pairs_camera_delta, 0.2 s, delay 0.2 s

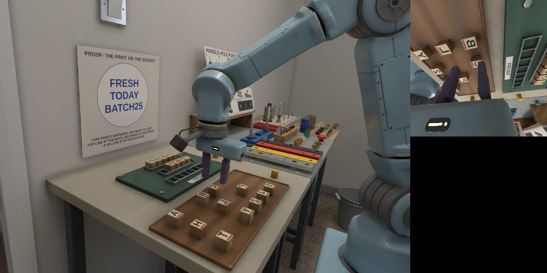R 7 83 569, -8 96 26, -84 -20 50, 35. Camera 291, 8 -96 -25

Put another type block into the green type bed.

position x=+55 y=+22 z=-60 rotation rx=-0.3 ry=-0.4 rz=-0.5
